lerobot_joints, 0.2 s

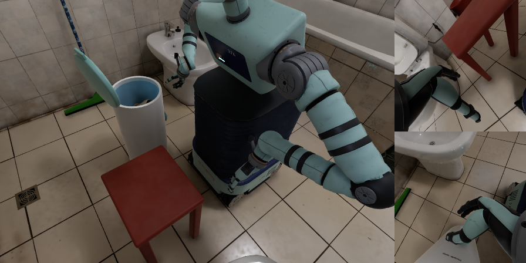R joints -33 58 -21 135 13 -86 -77, 163 -429 450, 62 -52 -58, -70 -4 -71, 50, tips 12 8 105, 18 70 105, 4 71 106. L joints 27 75 -78 144 131 89 -106, 270 240 450, -13 0 -99, -99 0 13, 81, tips 13 10 103, 18 -89 104, 3 -90 105. Torso joints 12. Camera 667 466 1185, -42 -53 -74, -81 59 3
{"right_j1.pos": -33.0, "right_j2.pos": 57.6, "right_j3.pos": -21.2, "right_j4.pos": 134.8, "right_j5.pos": 12.8, "right_j6.pos": -86.5, "right_j7.pos": -76.8, "right_grip.pos": 61, "right_thumb_x.pos": 12.2, "right_thumb_y.pos": 8.5, "right_thumb_z.pos": 104.6, "right_index_x.pos": 17.7, "right_index_y.pos": 70.4, "right_index_z.pos": 105.1, "right_middle_x.pos": 3.6, "right_middle_y.pos": 70.8, "right_middle_z.pos": 105.6, "left_j1.pos": 27.4, "left_j2.pos": 74.7, "left_j3.pos": -78.0, "left_j4.pos": 143.8, "left_j5.pos": 131.4, "left_j6.pos": 89.0, "left_j7.pos": -105.6, "left_grip.pos": 100, "left_thumb_x.pos": 12.7, "left_thumb_y.pos": 10.3, "left_thumb_z.pos": 103.3, "left_index_x.pos": 17.8, "left_index_y.pos": -89.0, "left_index_z.pos": 104.3, "left_middle_x.pos": 3.4, "left_middle_y.pos": -89.5, "left_middle_z.pos": 105.3, "t1.pos": 12.4}

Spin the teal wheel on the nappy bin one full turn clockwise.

{"right_j1.pos": -32.0, "right_j2.pos": 58.9, "right_j3.pos": -26.7, "right_j4.pos": 127.8, "right_j5.pos": -3.8, "right_j6.pos": -73.5, "right_j7.pos": -75.9, "right_grip.pos": 61, "right_thumb_x.pos": 12.2, "right_thumb_y.pos": 8.5, "right_thumb_z.pos": 104.6, "right_index_x.pos": 17.8, "right_index_y.pos": 70.3, "right_index_z.pos": 105.1, "right_middle_x.pos": 3.9, "right_middle_y.pos": 71.3, "right_middle_z.pos": 105.2, "left_j1.pos": 27.3, "left_j2.pos": 74.7, "left_j3.pos": -78.0, "left_j4.pos": 143.8, "left_j5.pos": 131.4, "left_j6.pos": 89.0, "left_j7.pos": -105.6, "left_grip.pos": 100, "left_thumb_x.pos": 12.7, "left_thumb_y.pos": 10.3, "left_thumb_z.pos": 103.3, "left_index_x.pos": 17.8, "left_index_y.pos": -89.0, "left_index_z.pos": 104.3, "left_middle_x.pos": 3.4, "left_middle_y.pos": -89.5, "left_middle_z.pos": 105.3, "t1.pos": 12.3}
